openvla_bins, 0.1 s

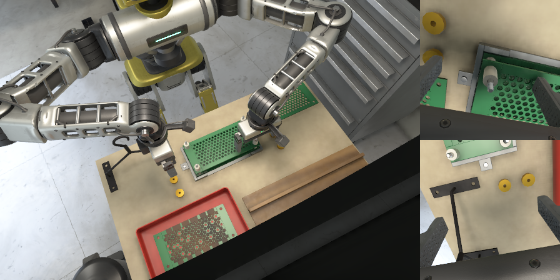R -123 39 772, 5 42 91, 42 81 -40, 110. L 141 0 876, 5 43 90, -90 40 -14, 110. Base. Camera 850, -5 -43 -90

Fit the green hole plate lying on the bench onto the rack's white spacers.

128 128 128 128 128 128 255 127 124 119 128 128 129 255 128 128 128
